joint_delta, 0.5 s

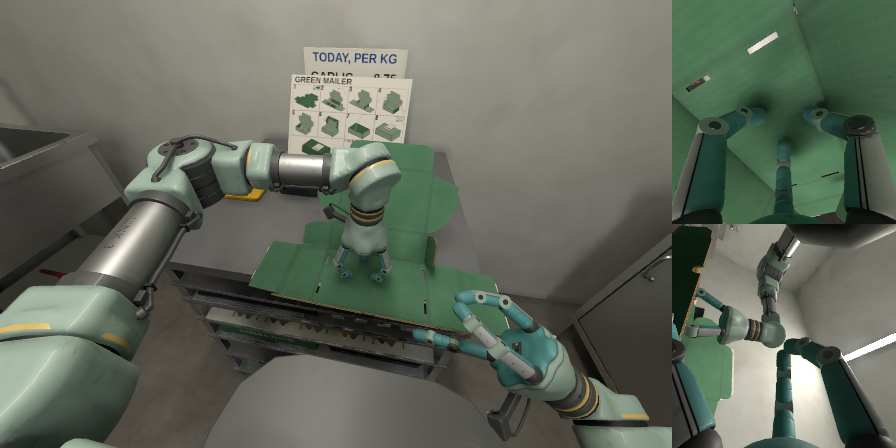R joints 27 71 -66 139 31 42 -2, 309 -115 1000, 27 85 44, -13 -42 90, 73, tips 0 -116 123, 7 4 146, -8 4 147. L joints 93 19 -91 103 -122 108 52, 455 28 867, 1 -1 -100, 100 3 1, 48, tips 0 33 147, 25 -17 146, -28 -16 146. Torso joints 260. Base. Head 11 41. Camera 103 14 1303, 74 15 -66, 20 -98 0

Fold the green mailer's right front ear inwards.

R527582490518472484573499t500500500i500500501m500499500 L489501490498494494497505t500500499i512501503m503501501 B500500500
